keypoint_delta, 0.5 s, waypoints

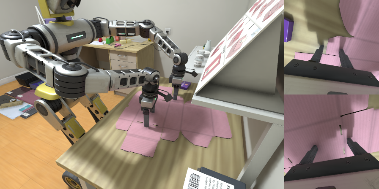R 30 458 547, 0 100 0, -30 0 -95, 96. L 187 458 735, -2 100 -8, -30 -8 -95, 50. Base. Camera 473, -1 52 85, 100 1 0

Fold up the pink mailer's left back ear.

R497511500501500504498500495 L497499485499500496501501504 B500500500
